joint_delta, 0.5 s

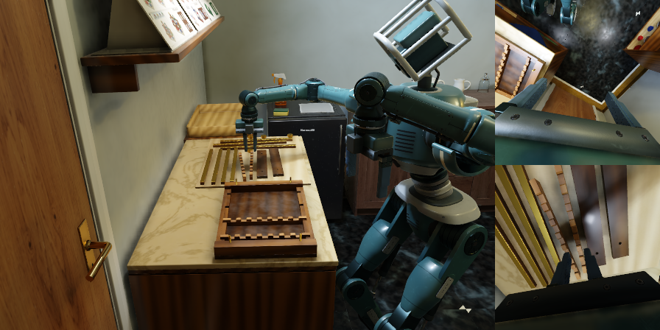R joints 81 82 -80 89 89 -91 -62, 414 -513 104, 1 1 -100, -93 36 0, 25. L joints 122 57 -94 102 -68 108 -132, 410 281 300, -1 0 -100, 0 100 0, 110. Torso joints 376. Base. Camera 916 992 708, -28 -88 -39, -94 32 -4

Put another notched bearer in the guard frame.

R493501497500496508497500 B500500500
